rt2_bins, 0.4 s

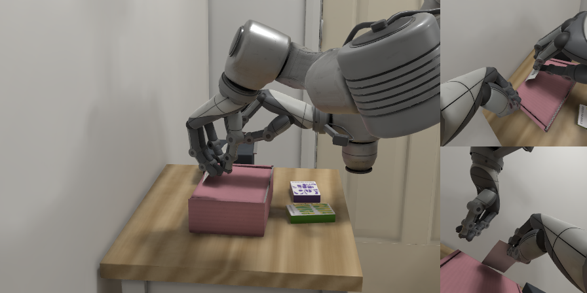R 544 -168 156, 77 -17 -62, 60 -13 79, 0, tips 18 44 134, 25 55 135, 7 57 135, -11 52 130. L 578 -68 130, -14 -5 -99, -79 61 8, 0, tips 18 -44 133, 25 -55 135, 7 -54 135, -11 -55 131. Camera 644 935 449, -6 -96 -27, -100 6 0

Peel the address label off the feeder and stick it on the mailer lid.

0 111 132 105 128 128 128 255 127 128 128 128 128 128 128 128 128 128 128 128 128 126 128 128 128 128 255 128 128 128 128 128 128 128 128 128 128 128 128
